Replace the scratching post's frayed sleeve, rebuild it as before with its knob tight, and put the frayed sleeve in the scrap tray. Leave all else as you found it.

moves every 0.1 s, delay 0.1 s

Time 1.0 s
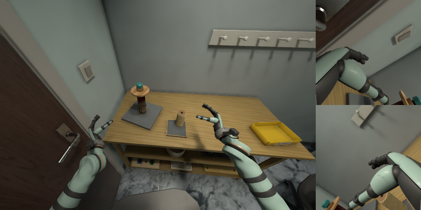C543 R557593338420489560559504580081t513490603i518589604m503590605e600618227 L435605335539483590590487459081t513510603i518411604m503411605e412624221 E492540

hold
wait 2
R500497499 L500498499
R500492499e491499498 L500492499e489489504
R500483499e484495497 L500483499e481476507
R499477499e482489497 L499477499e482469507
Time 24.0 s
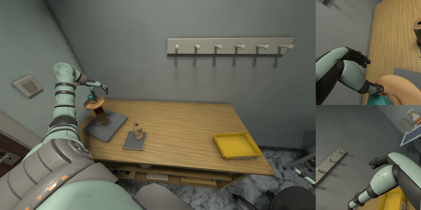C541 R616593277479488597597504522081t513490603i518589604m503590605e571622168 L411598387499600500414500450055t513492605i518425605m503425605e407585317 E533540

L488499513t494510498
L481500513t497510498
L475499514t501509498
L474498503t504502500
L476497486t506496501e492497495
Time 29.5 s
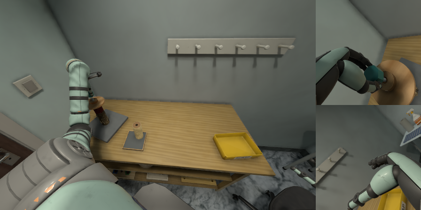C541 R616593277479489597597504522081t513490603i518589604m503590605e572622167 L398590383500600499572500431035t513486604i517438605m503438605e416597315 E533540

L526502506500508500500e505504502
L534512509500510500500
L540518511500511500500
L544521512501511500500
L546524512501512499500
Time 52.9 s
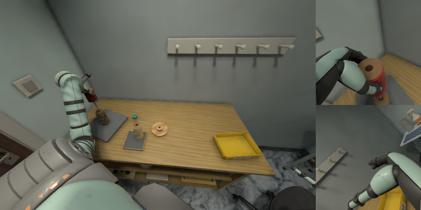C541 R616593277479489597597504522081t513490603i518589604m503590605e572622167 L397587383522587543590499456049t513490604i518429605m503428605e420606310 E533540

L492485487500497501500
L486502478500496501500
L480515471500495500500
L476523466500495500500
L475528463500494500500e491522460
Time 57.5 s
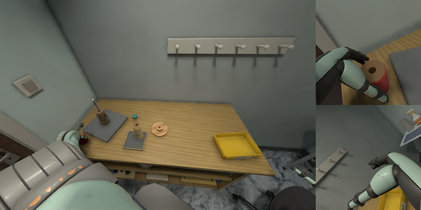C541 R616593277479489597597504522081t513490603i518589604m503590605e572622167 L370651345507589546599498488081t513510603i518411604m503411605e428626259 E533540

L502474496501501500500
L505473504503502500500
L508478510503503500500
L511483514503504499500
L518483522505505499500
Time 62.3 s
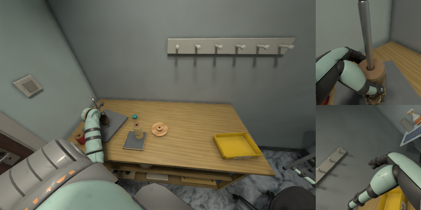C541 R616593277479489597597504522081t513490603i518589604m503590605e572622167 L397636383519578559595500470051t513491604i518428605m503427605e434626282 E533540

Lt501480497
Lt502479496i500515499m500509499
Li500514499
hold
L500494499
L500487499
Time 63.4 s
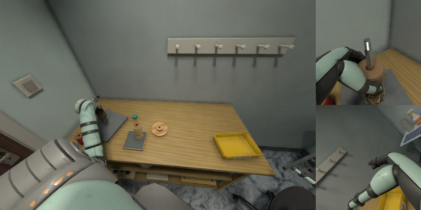C541 R616593277479489597597504522081t513490603i518589604m503590605e572622167 L397619383519578559595500469048t513489605i518429605m503428605e433624288 E533540

L500448499e499485531
L500445499e499481535
L500440499e502475542
L500437499500501500500e505469547
L501437499e506463548
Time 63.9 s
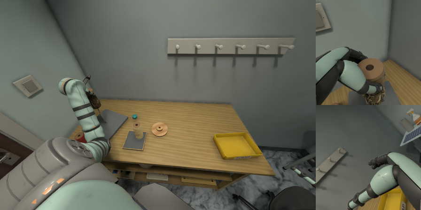C541 R616593277479489597597504522081t513490603i518589604m503590605e572622167 L397589383519578559595500469048t513489605i518429605m503428605e434615307 E533540

L504444499500502500500e508463541
L509455498500503500500
L516470498500505501500
L522487498500507501500
L534501497500509500500
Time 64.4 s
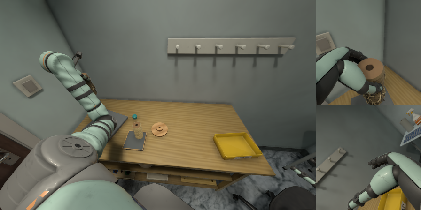C541 R616593277479489597597504522081t513490603i518589604m503590605e572622167 L404567382523579557592500462048t513489605i518429605m503428605e442598327 E533540

L550510496500511500500e535513496
L561513496500513500500e539517490
L566514496500514499500e540517487
L567515496500514499500
L566516496500514499500
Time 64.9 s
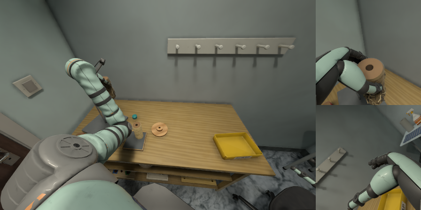C541 R616593277479489597597504522081t513490603i518589604m503590605e571622167 L432573380535579551583501444048t513489605i518429605m503428605e458604323 E533540

L565515495500514499500e529516477
L565516495499514500500e522516476
L566516496499515499500e517515476
L566516496500515499500e514514477
L566516495500514499500e507513478
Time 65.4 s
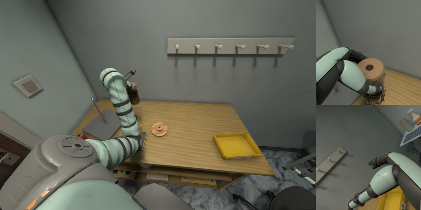C541 R616593276479489597597504522081t513490603i518589604m503590605e571622167 L472583377547579539563501422048t513489605i518429605m503428605e473615308 E533540

L566516493500514499500e491512485
L565516491500515499500e475510494
L564517488500515499500e470505502
L563518486499515499500e482502502
L563518484499515499500e499500499
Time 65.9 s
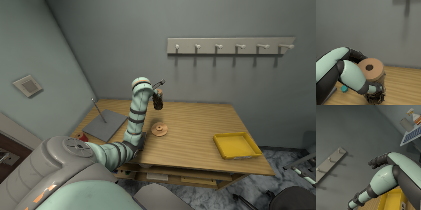C541 R616593276479489597597504522081t513490603i518589604m503590605e571622167 L505592372555579528543501410048t513489605i518429605m503428605e465618305 E533540

L564517481499514499500e503499500
L564516478500514499500e502497505
L562516476500515499500e505496506
L560516475499515499500e512496503
L560516474499514499500e514494504
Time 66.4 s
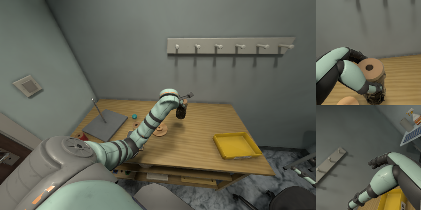C541 R616593276479489597597504522081t513490603i518589604m503590605e571622167 L543602359560579510516501401048t513489605i518429605m503428605e468617307 E533540

L560516473500514499500e512489511
L560516473500514499500e516488512
L560516473499514499500e519483515
L560516473499514499500e522479516
L560516473500514499500e526474516
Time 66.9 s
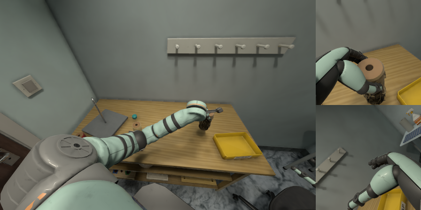C541 R616593276479489597597504522081t513490603i518589604m503590605e571622167 L573610345561579496493501400048t513489605i518429605m503428605e476611312 E533540

L560516473500514499500e530469515
L558515475499514499500e536471505
L551514478499513499500e536478494
L541513481500510499500e532484490
L526515487500506499500e522490490
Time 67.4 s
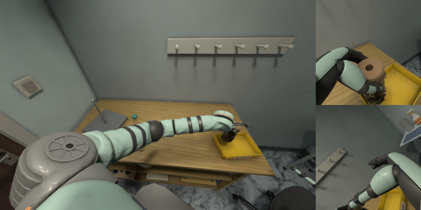C541 R616593276479489597597504522081t513490603i518589604m503590605e571622167 L603620331559579481469500405048t513489605i518429605m503428605e494596315 E533540

L512519494500503499500
L502516498
L499508499
hold
hold
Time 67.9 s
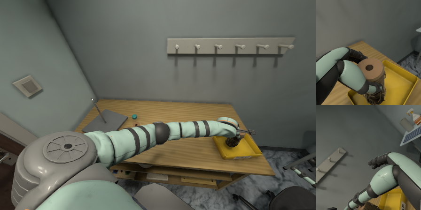C541 R616593276479489597597504522081t513490603i518589604m503590605e571622167 L609627328558578479465501406048t513489605i518429605m503428605e501595311 E533540

hold
L498498500
hold
L496498500
hold
Lt503478496i498513499
hold
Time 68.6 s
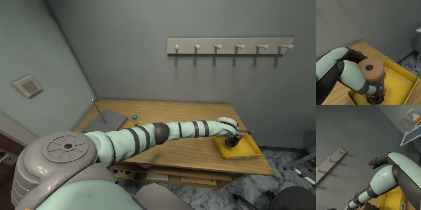C541 R616593276479489597597504522081t513490603i518589604m503590605e571622167 L609627328558578479465501406048t513489605i518429605m503428605e500595311 E533540

L499498500
hold
L499502500500501500500
L499507499
L499510499500500501500
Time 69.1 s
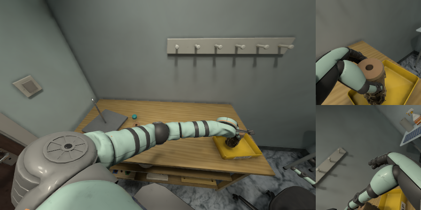C541 R616593276479489597597504522081t513490603i518589604m503590605e571622167 L609629328558578478464501407048t514489605i517429605m503428605e500595311 E533540

L499511499
L499510498501500501500t500479496m501507499
L499511498
L499511499501500501500
L499511500
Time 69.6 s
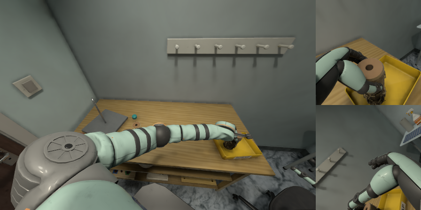C541 R616593276479489597597504522081t513490603i518589604m503590605e571622167 L609636328556580479464501407048t513489605i517429605m503428605e502596308 E533540

L500510499
L500508499501500501500
L499503499
L498499499
hold
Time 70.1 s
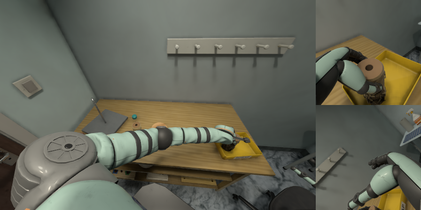C541 R616593276479489597597504522081t513490603i518589604m503590605e571622167 L610641328555581480464502407048t513489605i517429605m503428605e503596306 E533540

L498498500
Lt501484497i500510499m501506499
L499499500t500494500i500503500m500502500
Lt500501500i500499500m500499500
Lt500501500i500499500m500499500
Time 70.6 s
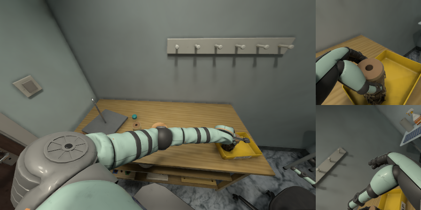C541 R616593276479489597597504522081t513490603i518589604m503590605e571622167 L610641328555581480464502407049t513489605i517429605m503428605e503596306 E533540

Lt500501500i500498500m500498500
Lt500502500i500498500m500497500
Lt500507500i500494500m500494500
Lt500513500i500489500m500490500
L498497500t500516499i500489500m501487500
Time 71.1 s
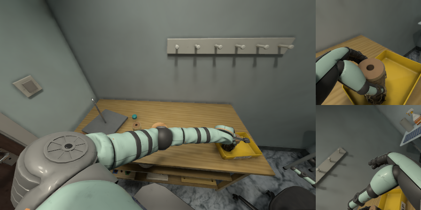C541 R616593276479489597597504522081t513490603i518589604m503590605e571622167 L610641328555581480464502407060t513495605i518423606m503422606e503596306 E533540

L493491501t500513498i500491498
L489483502i500495499
L486479504e485502514
L485478504t500501500e485501515
L485476503500499500500e486501512
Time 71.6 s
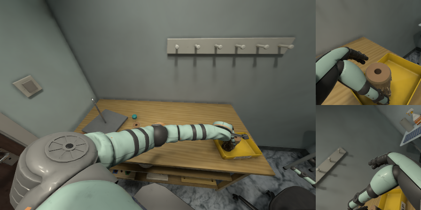C541 R616593276479489597597504522081t513490603i518589604m503590605e571622167 L605634329555581480464502407081t513511603i518411604m503411606e499597310 E533540

L485476502
L481483502500498500500
L474492503500497501500
L463496505500497501500
L453497506500496501500
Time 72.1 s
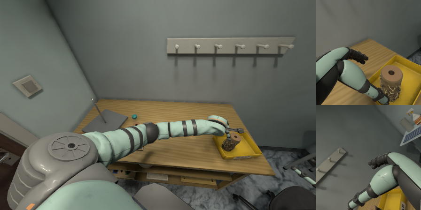C541 R616593276479488597597504522081t513490603i518589604m503590605e571622167 L594626331555582483468502405081t513511603i518411604m503411606e489600315 E533540

L448498507500496501500e457513507
L447499507499496501500e455510507
L447498507499497502500
L448498507500497502500
L447498507500496501500
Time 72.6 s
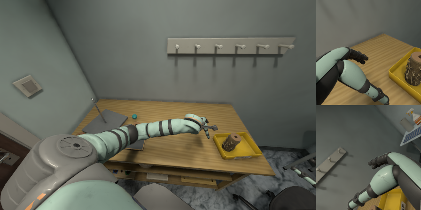C541 R616593276479489597597504522081t513490603i518589604m503590605e571622167 L566625336555583486475501403081t513511603i518411604m503411606e466607319 E533540

L447499506500496501500e453501499
L447499507500496502500e453496499
L447498507500496502500e453494497
L447498507500496502500e452491495
L448499507499496502500
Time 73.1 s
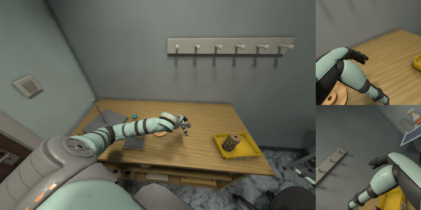C541 R616593276479489597597504522081t513490603i518589604m503590605e572622167 L535625341553584491483501401081t513511603i518411604m503411606e435607317 E533540

L448499507499496501500
L448498506500496501500
L447498507500496502500
L447498507500496502500e452468486
L448498507500496501500
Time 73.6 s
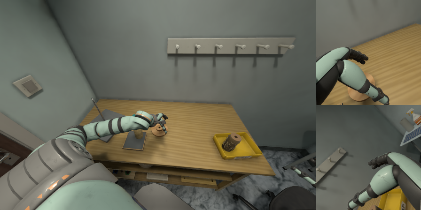C541 R616593277479489597597504522081t513490603i518589604m503590605e572622167 L506625345552585495490500400081t513511603i518411604m503411606e408594311 E533540

L448498507500496501500
L448498507500496502500
L449498506500496502500
L449498506500496501500
L449498506501496501500
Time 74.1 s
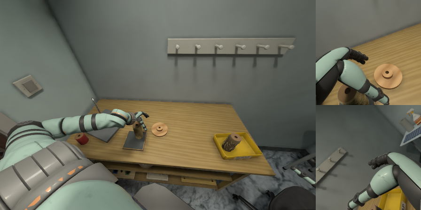C541 R616593277479489597597504522081t513490603i518589604m503590605e572622167 L478624350551586498497499400081t513511603i518411604m503411606e388572299 E533540

L451498506501496502500
L454499506500496502500
L468502504
L484505502500498501500
L498510502
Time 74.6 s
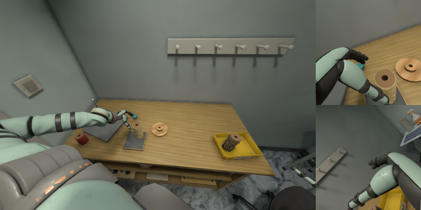C541 R616593277479489597597504522081t513490603i518589604m503590605e572622168 L458625353549587501503500400081t513511603i518411604m503411606e381561289 E533540

L506514501
L506509500
L503502499
L501499499
hold
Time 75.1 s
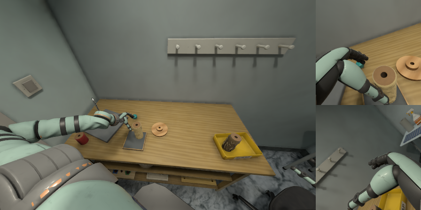C541 R616593277479489597597504522081t513490603i518589604m503590605e572622167 L460629353549587502503500400081t513511603i518411604m503411606e382566289 E533540

hold
hold
L502499500e500496503
L503499499e501499503
hold
hold
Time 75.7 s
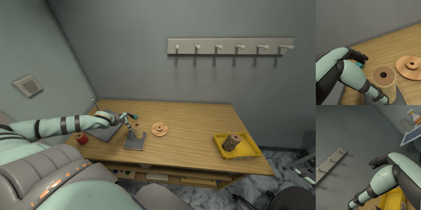C541 R616593277479489597597504522081t513490603i518589604m503590605e572622167 L461629353549587502503500400081t513511603i518411604m503411606e382566290 E533540

hold
hold
L507511500t500496501i500507501m500504500
L514523501t500490501i500513501m500510500
L515524501t500489501i500514501m500511500
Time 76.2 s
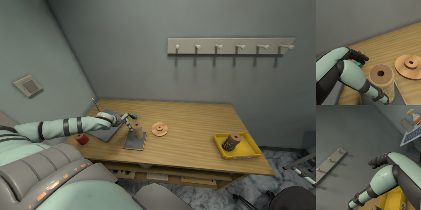C541 R616593277479489597597504522081t513490603i518589604m503590605e572622168 L463635354549587502503500400077t513506604i518418605m504415606e384573291 E533540

L512518500t500487500i500512500m500511500
L507509499t500488500i500512500m500512500
Lt500488500i500509500m500512500
Lt500499500i500499500m500505500
Lt500497500i500502500m500500499
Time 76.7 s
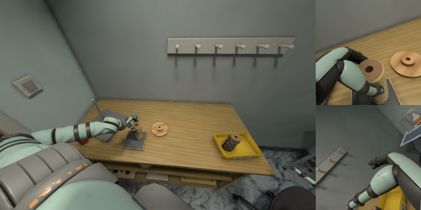C541 R616593277479489597597504522081t513490603i518589604m503590605e572622167 L467640354549587502503500400051t513494605i518430606m503430606e386580291 E533540

Lt500488499i500507499m500502499
Lt501480498i500513499m500506499
Lt501478497i499514498m500507499
Lt501478497i499515498m500508499
L500497500m500508499
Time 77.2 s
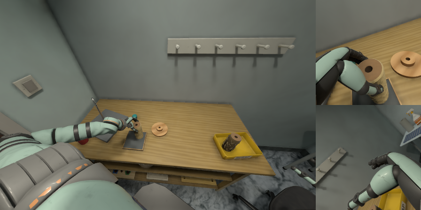C541 R616593277479489597597504522081t513490603i518589604m503590605e572622167 L467640353549587502503500400049t513492604i518431605m503430605e386580291 E533540

L500492500t502478497
L501484499500499500500
L500472499500495501500
L497460500500491501500e495478503
L492452502500489500500e493469502
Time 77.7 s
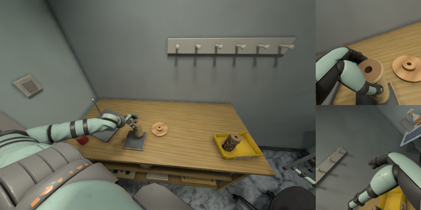C541 R616593277479489597597504522081t513490603i518589604m503590605e572622167 L466629354548588505511500401049t512492604i518431605m503430605e385573292 E533540

L488449504500488500500
L484451505500489500500
L481457507500490500500
L480465507501489500500
L479471507501487500500
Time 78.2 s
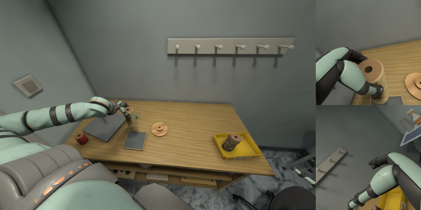C541 R616593277479489597597504522081t513490603i518589604m503590605e572622167 L457605358546587515531500405049t513492604i518431605m503430605e381559289 E533540

L474471510500484500500
L467469513500482500500
L462468515500483500500
L459468516500485500500
L457469516501485500500
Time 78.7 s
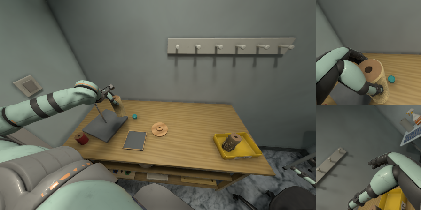C541 R616593277479489597597504522081t513490603i518589604m503590605e572622167 L438590366540587527557499418049t513492604i518431605m503430605e379557284 E533540

L457469516501485501500e499505497
L458469516500485501500
L458469517500485500500
L458469517500485500500
L458469516501485501500
